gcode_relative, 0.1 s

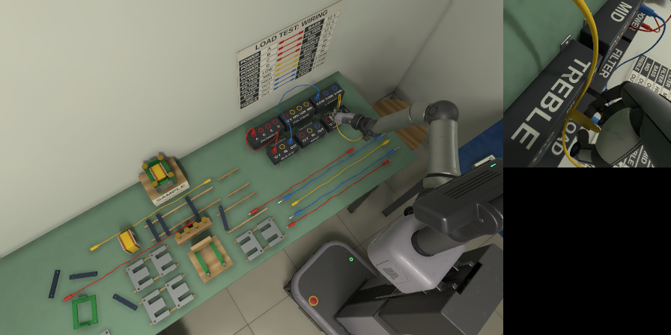R 562 -387 58, 71 -55 -45, 60 80 -4, 7, tips 10 25 90, 15 50 91, 5 38 53, -8 36 47. Base. Camera 232 446 1329, 28 -28 -92, -69 -72 1

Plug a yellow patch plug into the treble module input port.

G91 G1 X-0.2 Y1.1 Z1.8 A0.0 B0.0 C0.0 S6.6
